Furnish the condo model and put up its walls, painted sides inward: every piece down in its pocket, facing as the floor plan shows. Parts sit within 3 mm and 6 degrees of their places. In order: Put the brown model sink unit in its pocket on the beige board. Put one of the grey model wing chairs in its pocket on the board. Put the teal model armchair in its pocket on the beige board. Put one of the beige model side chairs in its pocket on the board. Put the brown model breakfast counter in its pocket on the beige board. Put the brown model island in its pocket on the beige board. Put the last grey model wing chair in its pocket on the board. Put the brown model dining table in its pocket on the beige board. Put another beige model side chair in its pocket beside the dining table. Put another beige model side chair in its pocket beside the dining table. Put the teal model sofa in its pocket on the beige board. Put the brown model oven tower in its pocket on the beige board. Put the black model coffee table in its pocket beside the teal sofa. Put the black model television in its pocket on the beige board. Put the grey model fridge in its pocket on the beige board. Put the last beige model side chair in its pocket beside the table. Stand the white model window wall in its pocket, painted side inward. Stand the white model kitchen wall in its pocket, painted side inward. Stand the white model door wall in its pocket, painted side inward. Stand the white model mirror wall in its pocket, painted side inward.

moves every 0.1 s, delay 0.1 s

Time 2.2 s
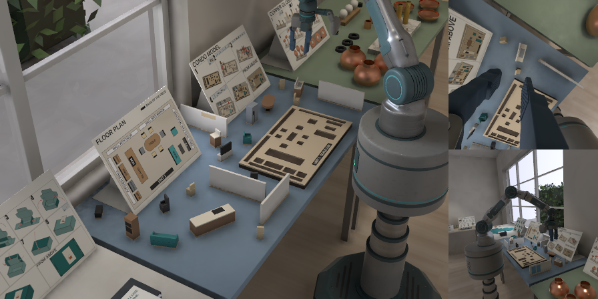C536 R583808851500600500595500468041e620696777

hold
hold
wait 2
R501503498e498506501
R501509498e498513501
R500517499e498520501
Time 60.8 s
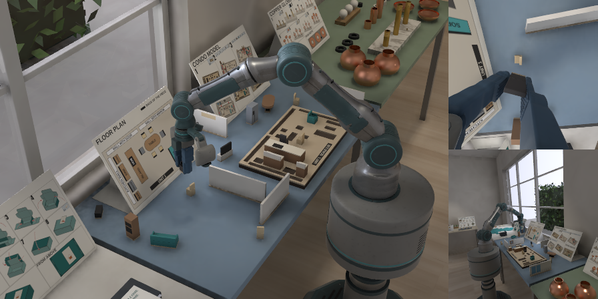C536 R469833684499600498558499419026e555728678

R548482544499495499500
R548485545499495498500
R549488546500495498500
R549491546500495499500
R549493546499495499500
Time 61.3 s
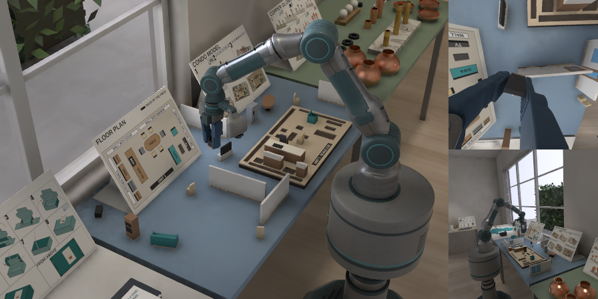C536 R491825705500600496565497424026e574715687

R549494546499495499500
R549497546500495499500
R550499546500495499500
R549501546500495499500
R549502547500495499500
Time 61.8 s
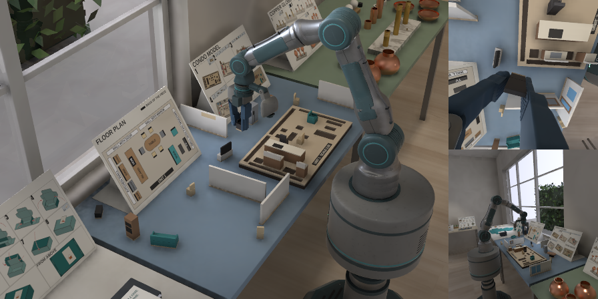C536 R519822731500600494572496431026e589708694

R549505546500494499500
R549507546500495499500
R548510545500495499500
R548512545500495499500
R547516544500495499500
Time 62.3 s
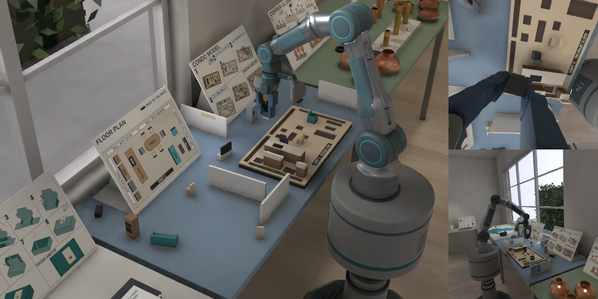C536 R544825755501600493579495438026e597708703

R546519544500495499500
R545524542500495499500
R543530540500496499500
R538538535500496500500
R531544529500496500500
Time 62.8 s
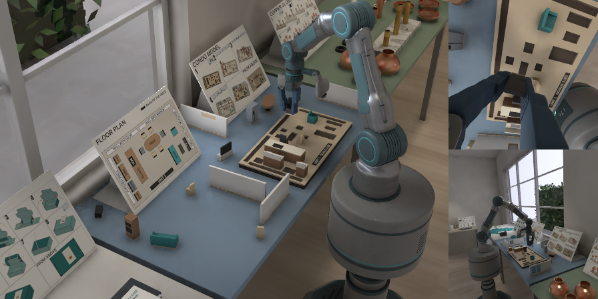C536 R568837778502600491584494446026e602713718

R520540518500497499500
R509531508501498499500
R503517501
R502506499501499500500
hold
